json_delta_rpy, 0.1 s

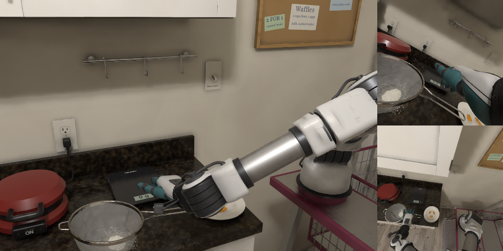R 850 -93 87, 11 -39 -91, -6 -92 39, 0, tips 64 96 80, 23 80 105, 5 84 111, -13 78 106. Camera 1055 557 562, -37 -86 -34, -92 40 1

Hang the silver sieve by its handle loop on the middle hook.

{"arm": {"position": {"x": 2.7, "y": 1.2, "z": 0.0}, "rotation": {"roll": -1.4, "pitch": -1.2, "yaw": 0.0}}}
